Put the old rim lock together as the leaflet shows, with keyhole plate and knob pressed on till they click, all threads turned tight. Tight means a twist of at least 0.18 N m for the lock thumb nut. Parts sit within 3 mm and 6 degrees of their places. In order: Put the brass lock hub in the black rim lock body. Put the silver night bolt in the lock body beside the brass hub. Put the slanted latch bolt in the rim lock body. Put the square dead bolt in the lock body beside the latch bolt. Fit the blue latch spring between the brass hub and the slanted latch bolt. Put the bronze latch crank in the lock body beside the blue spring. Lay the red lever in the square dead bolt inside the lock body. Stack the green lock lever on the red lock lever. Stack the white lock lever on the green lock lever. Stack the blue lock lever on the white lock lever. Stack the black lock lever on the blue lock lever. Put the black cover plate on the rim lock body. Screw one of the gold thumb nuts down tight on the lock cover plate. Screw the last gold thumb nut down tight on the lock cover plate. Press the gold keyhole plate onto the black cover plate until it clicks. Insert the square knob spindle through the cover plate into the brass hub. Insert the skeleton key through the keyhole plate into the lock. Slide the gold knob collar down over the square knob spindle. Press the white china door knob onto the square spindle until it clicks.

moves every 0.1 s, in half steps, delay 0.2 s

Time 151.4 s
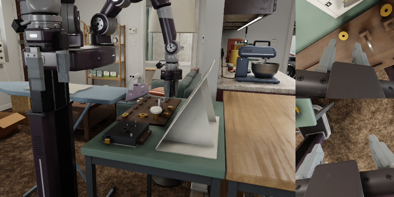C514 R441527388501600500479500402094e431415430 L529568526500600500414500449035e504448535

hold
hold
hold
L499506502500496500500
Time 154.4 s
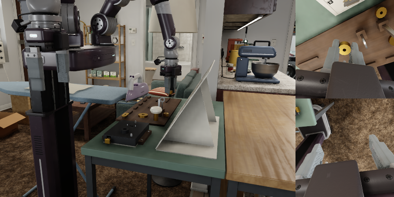C514 R441527388501600500479500402094e432415430 L528561524501600500420501440024e501442535

L430502397499416502500
L424502389498408501500
L422502386498406501500
L422508386498406501500
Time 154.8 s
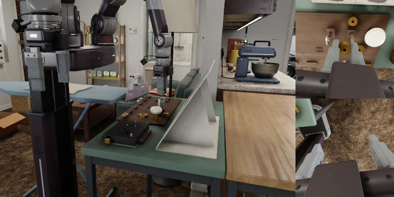C514 R441527388501600500479500402094e432415430 L516559504501600501463501407024e492440523

L424522387498406501500
L428538390496410501500
L436552405496422501500
L447558422496436499500
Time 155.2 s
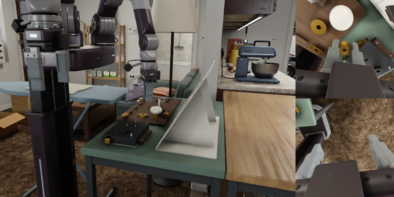C514 R441527388501600500479500402094e432415430 L500562480501600501530501405024e481443508

L463548448498456499500
L479530471498474501500
L491514489
hold
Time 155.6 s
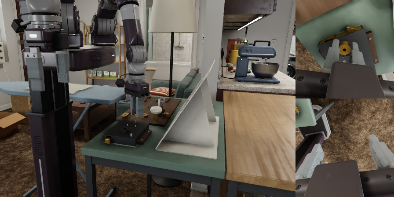C514 R441527388501600500479500402094e432415430 L491572465501600501566500424024e474455496

hold
hold
hold
L499504502
L498508501
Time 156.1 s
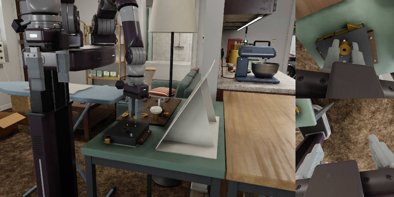C514 R441527388501600500479500402094e432415430 L490573464500600500568500426024e474456495

L497510503
L499510504
L499510502
L499510502
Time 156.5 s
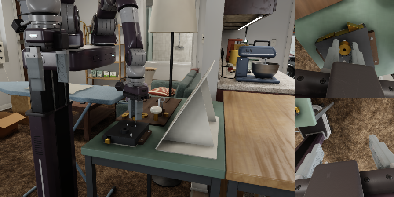C514 R441527388501600500479500402094e432415430 L490574464500600500568500426024e474457495

L499508502
hold
hold
hold
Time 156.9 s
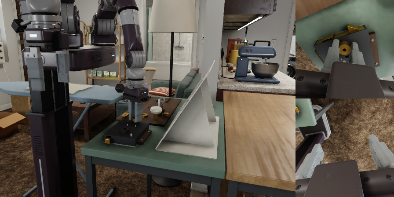C514 R441527388501600500479500402094e432415430 L490576464500600500568500426024e474459494

hold
L499500502500506500500
L499502502500542500500
L499504502498582499500
L499504502498602499500
L499506502500606500500
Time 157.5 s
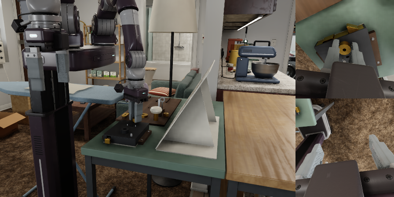C514 R441527388501600500479500402094e432415430 L490576464500600500558500418024e474459494

L499504502500606500500
L499504502498604499500
L499504502498604499500
L499506502498606499500
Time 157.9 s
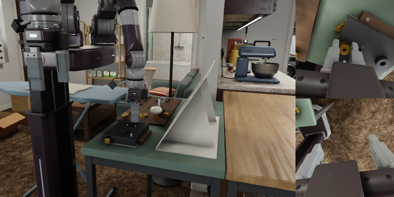C514 R441527388501600500479500402094e432415430 L490576464500600500485500401024e474459494

L499504502498606499500
L499504502498604499500
L499504502500604500500
L499504502500606500500
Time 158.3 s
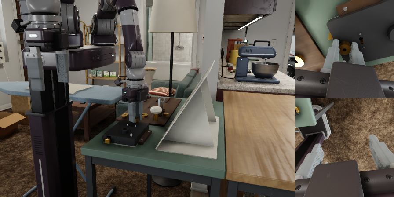C514 R441527388501600500479500402094e432415430 L490576464500600500420500440024e474459494

L499506502498606499500
L499506502498604499500
L499504502500604500500
L499504502500606500500
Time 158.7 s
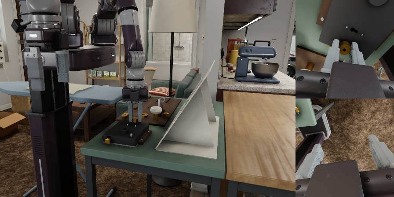C514 R441527388501600500479500402094e432415430 L490576464500600500401500512024e474459495

L499504502498606499500
L499504502498606499500
L499504502500604500500
L499504502500604500500
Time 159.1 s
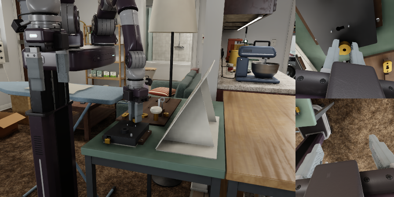C514 R441527388501600500479500402094e432415430 L490576464500600500438500578024e474459495

L499504502498606499500
L499504502498606499500
L499504502498606499500
L499504502498598499500
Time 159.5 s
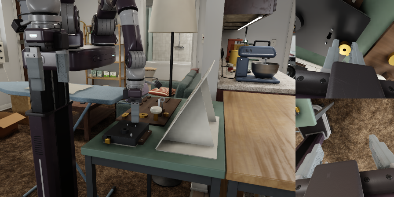C514 R441527388501600500479500402094e432415430 L490576464500600500510500599024e474459495

L499504502498562499500
hold
hold
L499504502500500500500
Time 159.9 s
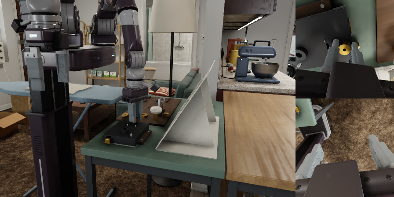C514 R441527388501600500479500402094e432415430 L490576464500600500569500573024e474459495

hold
hold
L499504502500456500510
L499504502500412500500
L499504502500392500500
